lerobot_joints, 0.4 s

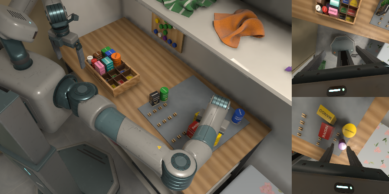R joints 84 107 -92 106 -90 83 5, 314 -697 133, 0 1 -100, -9 -100 -1, 53. L joints 110 12 -72 137 -61 90 -52, 284 10 339, 0 0 -100, 0 -100 0, 128. Torso joints 694. Base. Camera -333 -711 1177, 55 28 -79, 46 -89 0
{"right_j1.pos": 84.5, "right_j2.pos": 106.8, "right_j3.pos": -91.8, "right_j4.pos": 106.1, "right_j5.pos": -90.2, "right_j6.pos": 82.7, "right_j7.pos": 4.7, "right_grip.pos": 42, "left_j1.pos": 109.7, "left_j2.pos": 11.6, "left_j3.pos": -72.2, "left_j4.pos": 136.8, "left_j5.pos": -61.2, "left_j6.pos": 90.0, "left_j7.pos": -51.7, "left_grip.pos": 100, "t1.pos": 694.2, "forward.pos": 0.0, "left.pos": 0.0, "turn_left.pos": 0.0}

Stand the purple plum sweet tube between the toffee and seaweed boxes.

{"right_j1.pos": 84.1, "right_j2.pos": 107.0, "right_j3.pos": -93.0, "right_j4.pos": 104.7, "right_j5.pos": -90.7, "right_j6.pos": 81.2, "right_j7.pos": 3.1, "right_grip.pos": 42, "left_j1.pos": 109.7, "left_j2.pos": 11.6, "left_j3.pos": -72.2, "left_j4.pos": 136.9, "left_j5.pos": -61.2, "left_j6.pos": 90.0, "left_j7.pos": -51.7, "left_grip.pos": 100, "t1.pos": 694.4, "forward.pos": 0.1, "left.pos": 0.0, "turn_left.pos": 0.0}
